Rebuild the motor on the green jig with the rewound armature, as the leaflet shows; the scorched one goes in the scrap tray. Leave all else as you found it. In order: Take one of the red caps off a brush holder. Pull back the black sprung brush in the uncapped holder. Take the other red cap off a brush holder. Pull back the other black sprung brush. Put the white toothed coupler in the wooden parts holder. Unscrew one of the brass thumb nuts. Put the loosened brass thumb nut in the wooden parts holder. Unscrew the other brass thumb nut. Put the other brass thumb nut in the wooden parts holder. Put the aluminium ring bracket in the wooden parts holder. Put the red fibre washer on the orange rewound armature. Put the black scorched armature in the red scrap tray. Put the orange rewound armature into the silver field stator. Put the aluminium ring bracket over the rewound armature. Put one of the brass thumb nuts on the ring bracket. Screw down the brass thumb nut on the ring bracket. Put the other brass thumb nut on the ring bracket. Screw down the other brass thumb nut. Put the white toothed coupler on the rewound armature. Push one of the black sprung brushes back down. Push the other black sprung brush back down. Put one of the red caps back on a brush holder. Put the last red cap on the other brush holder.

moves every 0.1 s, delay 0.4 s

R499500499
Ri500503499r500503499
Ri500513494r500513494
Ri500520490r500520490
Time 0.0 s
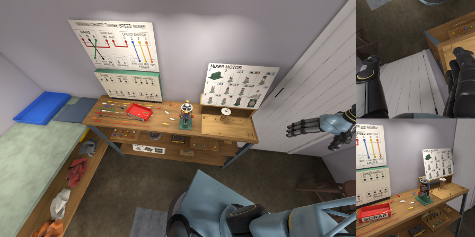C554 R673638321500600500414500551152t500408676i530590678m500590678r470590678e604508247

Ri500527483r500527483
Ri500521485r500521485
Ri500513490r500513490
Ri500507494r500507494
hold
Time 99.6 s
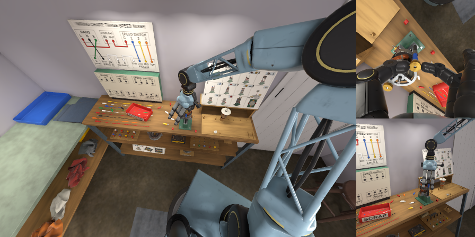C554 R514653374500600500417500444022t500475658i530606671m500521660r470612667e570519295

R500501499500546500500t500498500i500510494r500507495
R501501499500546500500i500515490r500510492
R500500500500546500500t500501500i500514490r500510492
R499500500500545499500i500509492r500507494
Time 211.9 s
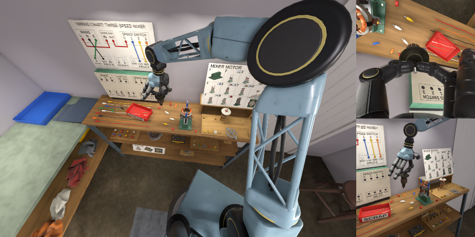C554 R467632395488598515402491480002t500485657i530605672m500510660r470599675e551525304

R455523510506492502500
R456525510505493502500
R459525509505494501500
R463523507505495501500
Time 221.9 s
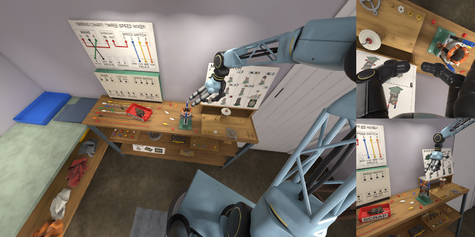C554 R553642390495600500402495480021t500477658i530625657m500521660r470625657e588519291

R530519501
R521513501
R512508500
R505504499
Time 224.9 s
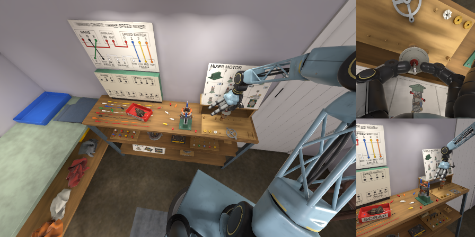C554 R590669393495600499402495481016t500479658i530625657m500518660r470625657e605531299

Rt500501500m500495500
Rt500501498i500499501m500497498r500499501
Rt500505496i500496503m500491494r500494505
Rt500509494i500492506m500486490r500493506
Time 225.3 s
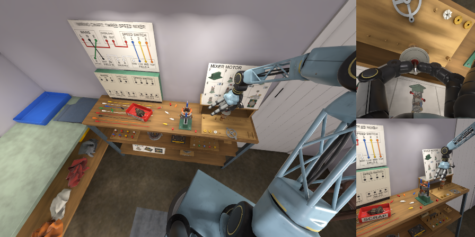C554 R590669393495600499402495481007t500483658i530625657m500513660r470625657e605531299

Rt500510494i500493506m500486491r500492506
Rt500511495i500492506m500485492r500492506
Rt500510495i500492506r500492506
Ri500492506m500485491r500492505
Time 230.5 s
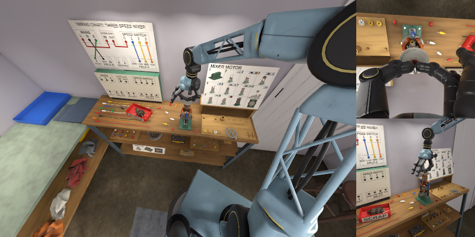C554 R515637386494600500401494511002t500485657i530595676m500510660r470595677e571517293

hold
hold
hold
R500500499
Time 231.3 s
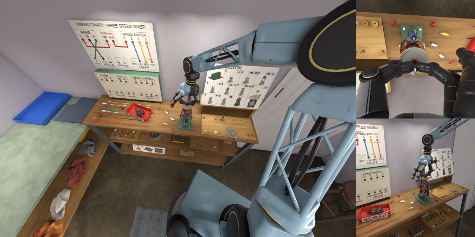C554 R515645386493600501401493511002t500485657i530595676m500510660r470595677e571520297

R500505498
R500505498
R500505499
R499505499
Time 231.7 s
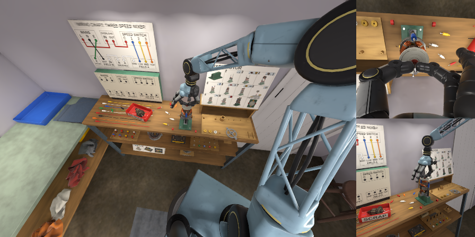C554 R515648386493600500401493511002t500485657i530595676m500510660r470595677e571521298

R500504498
R500503498
R500502499
R499502499
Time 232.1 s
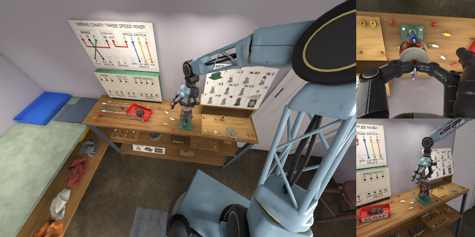C554 R515650386493600501401493511002t500485657i530595676m500510660r470595677e571521299

R499502499
R500502498
R500504499
R500504499
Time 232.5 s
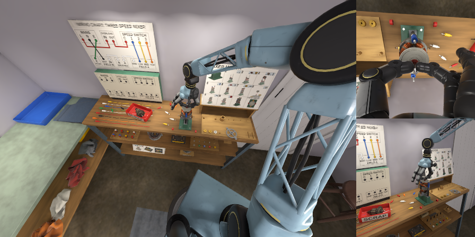C554 R515652386493600500401493511002t500485657i530595676m500510660r470595677e571522300

R499503499t500509496i500500501m500483489
R499502498
R500502498
hold
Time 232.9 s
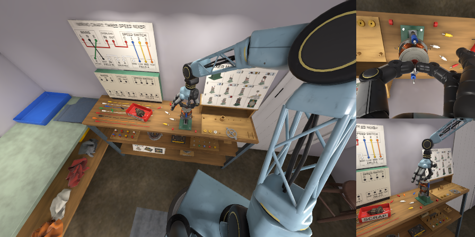C554 R515653386493600500401493511002t500485657i530595676m500510660r470595677e571522301

R500500499
hold
hold
R500501499t500507496m500487492
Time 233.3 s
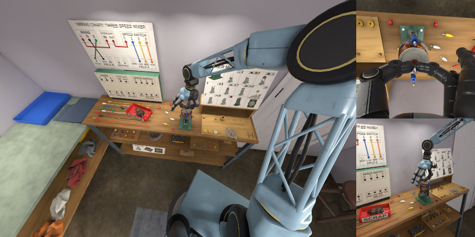C554 R515655386493600500401493511002t500485658i530595676m500510660r470595677e571523301

Rt500502499m500495498
Rt500499500m500499500
Rm500501500
Rt500499500
Rt500499500m500501499
Rt500497500m500502500
Rt500493500i500510495m500508500r500510495
Rt500489501i500517491m500512500r500517491
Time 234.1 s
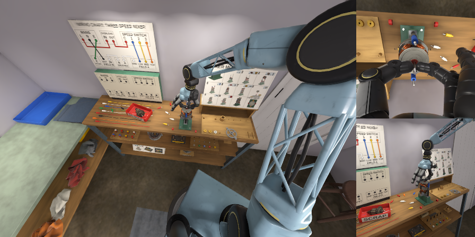C554 R515655386493600501401493511005t500483658i530595677m500511660r470595677e571523302

Rt500487500i500517490m500512500r500521487
Ri500513491r500518487
Rt500497499i500509493r500512491
Rt500502500i500510492r500508493
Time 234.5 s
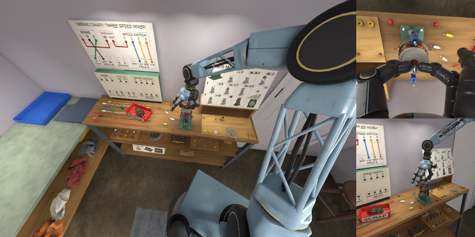C554 R515655386493600501401493511014t500479658i530601674m500516660r470600674e571523302

Ri500508493
Rr500502498
Ri500502498r500505496
R499499499i500504496r500505496
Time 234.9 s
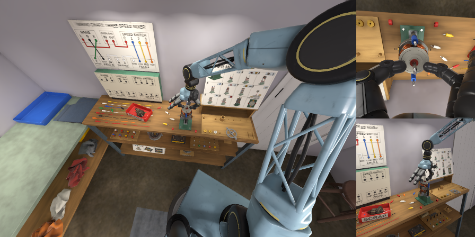C554 R515655386493600501401493511033t500469658i530616664m500526660r470620661e571523302

R499491499
R500481499
R501473498i500503497
R504471497500498500500
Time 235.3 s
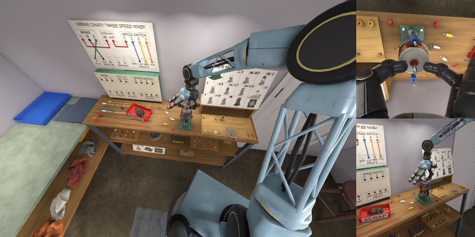C554 R515655386493600501401493511031t500472658i530621660m500526660r470623658e571523302

R514479494500489499500
R526489491501480499500i500503497
R536497489501474499500
R540501487500471499500
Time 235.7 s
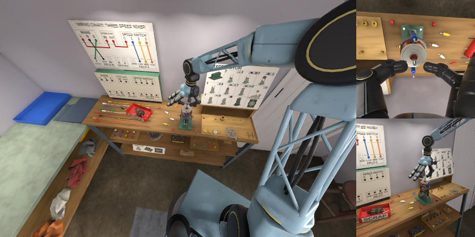C554 R515646386493600501401493510031t500472658i530621660m500526660r470623658e571521298

R542503487500470499500i500503497
R543503486501470499500
R545504485501470498500i500503497
R547505485501470498500i500503497
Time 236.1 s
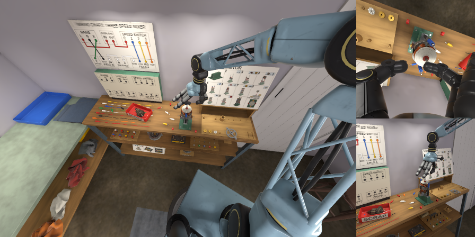C554 R527641383495600500402495479031t500472658i530620661m500526660r470623658e577517292

R548509485500474499500i500506494
R549511483500479499500
R549513483501484499500
R548515483501487499500
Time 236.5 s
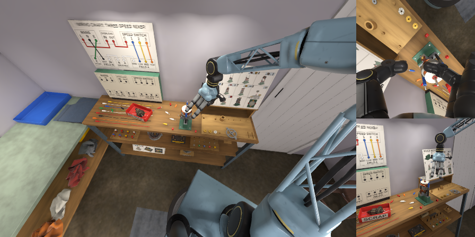C554 R546643378497600500421498439031t500472658i530618663m500526660r470623658e587516285

R548517483500489499500
R549517483500489499500
R548518483500488499500
R547520484501487499500
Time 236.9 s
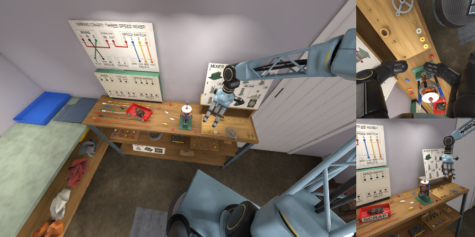C554 R568648371498600500443499418031t500472658i530619662m500526660r470623658e598515278

R541528486501489499500
R534536488500493499500
R522545491500496499500
R511550495
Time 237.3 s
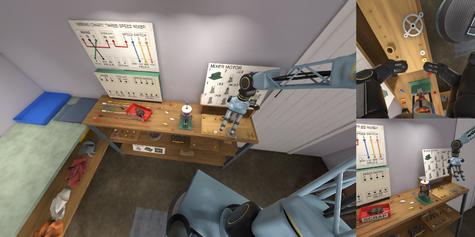C554 R588655365499600500459500409031t500472658i530619662m500526660r470623658e607517273

R503547497r500502498
R500539499
R498528499
R498519499
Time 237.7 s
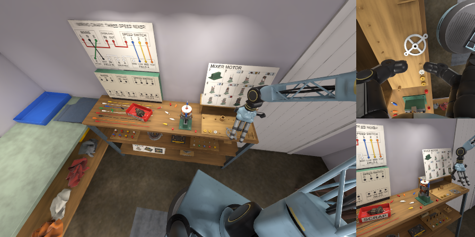C554 R601669361499600500468500405031t500472658i530619662m500526660r470623658e618523274

R499510499
hold
hold
hold
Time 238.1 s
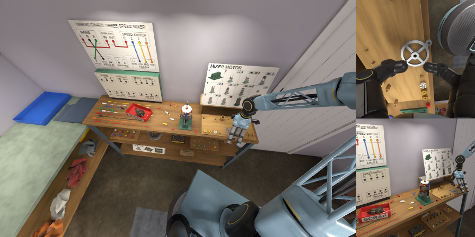C554 R602687361499600500468500405031t500472658i530619662m500526660r470623659e622530284

hold
R500510499
R501518499
R500520499
R500516499
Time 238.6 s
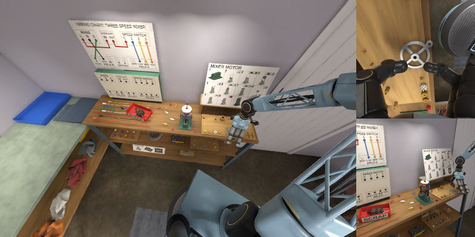C554 R602688361500600501468500405031t500472658i530619662m500526660r470623659e622531286

R499512499
R500509499
R500505499
hold
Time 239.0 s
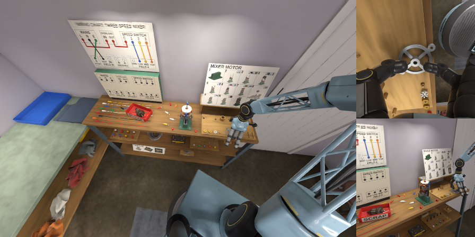C554 R602695361500600500468500405031t500472658i530619662m500526660r470623659e623534289

hold
Rt500501500m500499500r500502498
Rt500505500m500495500
Rt500508500m500492500
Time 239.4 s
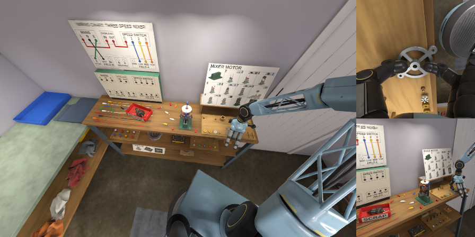C554 R602698361500600501468501405031t500472658i530619662m500526660r470623659e624536292

hold
R499501499t500500499i500505496m500498498r500502498
R499501499t500501498i500501499m500495497r500498502
R499500499t500503497i500496503m500493495r500494505
R499496500t500502499i500492506m500495498r500492507
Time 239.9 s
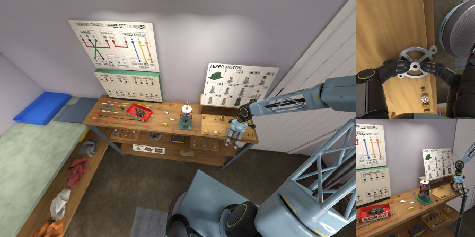C554 R602698361500600501468501405020t500477658i530619662m500520660r470622659e624536292

R499492499t500503500i500494505m500497500r500492506
R500485499t500502500m500498501
R500478499t500503499i500502499m500497500r500497502
R500466499m500496499
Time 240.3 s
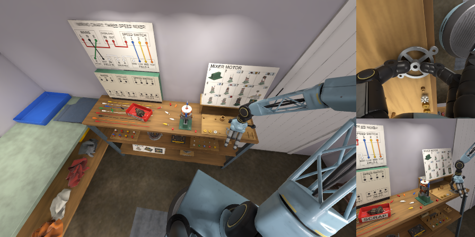C554 R602698361500600501468501405018t500477657i530615666m500519658r470617663e623536292

R499456499m500497499r500498501
R498449500t500503500m500496499r500498501
R500503499500500500500t500501501i500515488m500499501r500515488
Rt500499501m500501501
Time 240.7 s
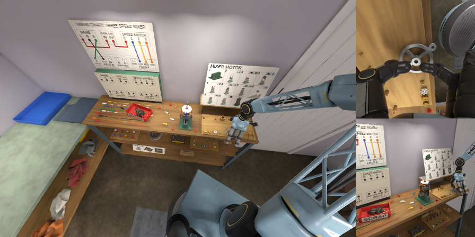C554 R602690361500600501468501405015t500479657i530611668m500517659r470611668e623533288

Rt500501500i500510491m500498500r500510492
Rt500503499i500498501m500495498r500495504
Ri500492506
R500502500t500503499m500496498r500493505
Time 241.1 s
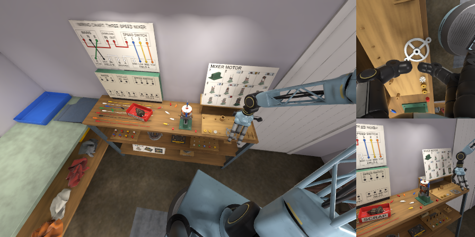C554 R603682361500600501468501405010t500481657i530617664m500514659r470617664e621527281

R499504499t500501500i500497503m500501500r500498501
R499506497t500495501i500504497m500508502r500505496
R499510498t500490501i500508493m500515502r500509493
R500511498t500489501i500508493m500514502r500509493
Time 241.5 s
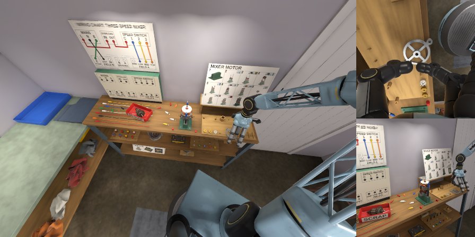C554 R602683361500600501468501405004t500483657i530617663m500510658r470616664e621529282

R499514497
R499517497500500500500
R499520498499500500500
R499521498
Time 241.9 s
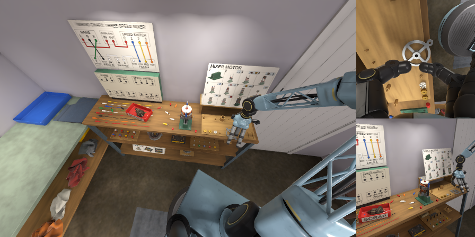C554 R602686360500600501468501405019t500477657i530621660m500520659r470621660e621530284

R499518498
R499514499
R500508499
hold
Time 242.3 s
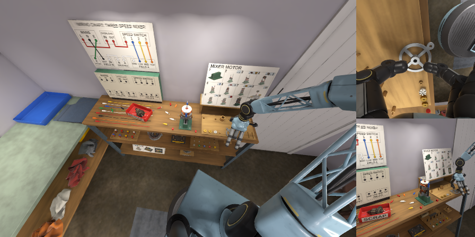C554 R602693360500600500468500405031t500472658i530625657m500526660r470625657e623533288

hold
Rt500504501m500498501
Rt500506501m500495501
Rm500492501
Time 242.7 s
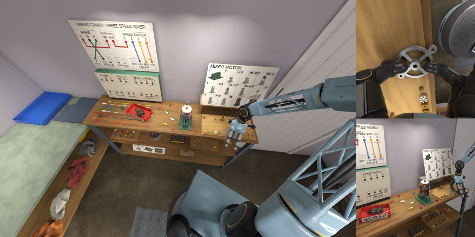C554 R602698360500600500468500405030t500472657i530625657m500526660r470625657e623536292

Rm500495500
Rt500498500m500495499
Rt500499499i500499501m500497498r500499501
Rt500502499i500494505m500494497r500496503
R500496499t500505498i500493506m500492496r500492507
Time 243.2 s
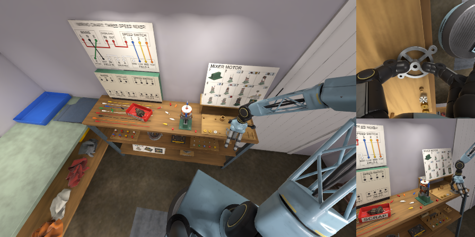C554 R602698360500600500468500405021t500476657i530625657m500521660r470625657e623536292

R500490499i500492506m500492496r500493506
R499484499i500492506m500493497r500492506
R499476499t500503499i500492506m500496499r500492506
R499464499i500492505r500494505
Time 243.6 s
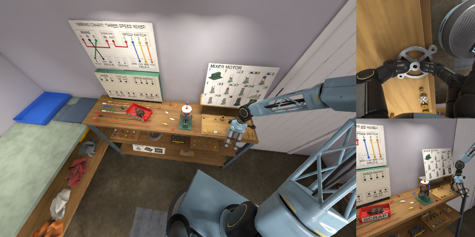C554 R602698360500600500468500405019t500476657i530621660m500518660r470622659e623536292

R500453499i500492505r500493504
R499448500t500504499i500492505m500494498r500496502
R495448502t500505498i500492505m500493497
R486450505500501500500i500492505
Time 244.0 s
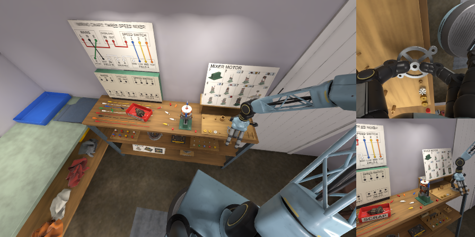C554 R602689360500600500468500405018t500477657i530612667m500518660r470613667e622533287

R475455507500503500500t500506497i500494503m500492496
R463465511500506501500m500491495
R456473515499508501500r500505497
R453479516499508500500i500497501
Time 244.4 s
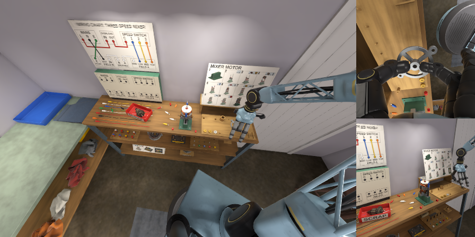C554 R600668360500600500468500405018t500477658i530602673m500518660r470603673e617523274

R451481516500507500500m500491496
R451482516500507500500
R451483516500507500500
R451484516500508501500
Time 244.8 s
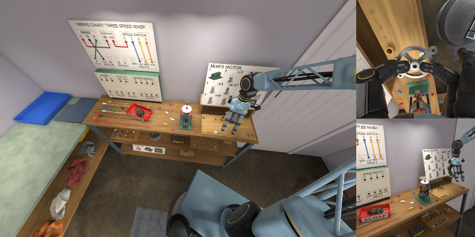C554 R585653365500600500459500409018t500477658i530597675m500518660r470604673e607516271

R450486515500509501500
R450489514500510500500
R449493515500511500500
R447495515501511500500
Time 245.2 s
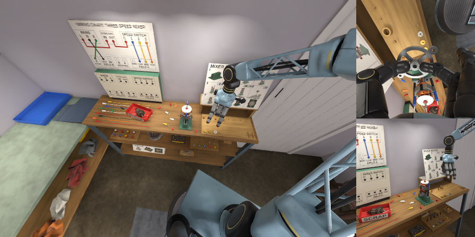C554 R564645372501600500449500414018t500477658i530595676m500518660r470607671e598515277

R448498515501512500500
R448499514500512500500
R452500513500512500500
R462501510501510500500
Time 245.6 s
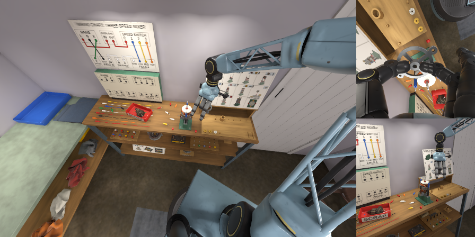C554 R545641378500600499438500422018t500477658i530595676m500518660r470607671e589516286

R474504506501507500500
R485508503
R493510501
R498507500t500505497m500494497
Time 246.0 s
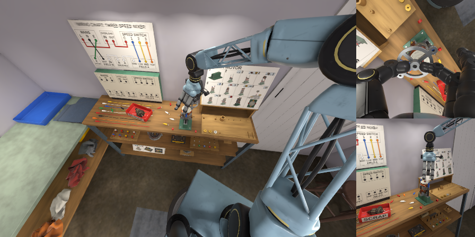C554 R521640385501600499423500436018t500477658i530595676m500518660r470607671e579520296

Rt500503499m500497499
R500501498i500503499r500502498
Ri500505498r500504497
Rt500503498i500505497
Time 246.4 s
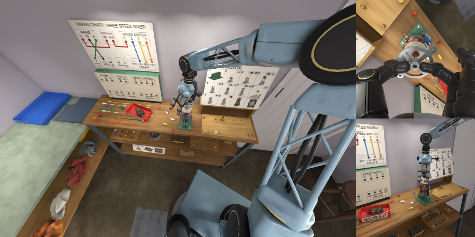C554 R515644386501600500421500439018t500477658i530595676m500518660r470607671e575523301

Ri500504498r500506496
hold
hold
hold
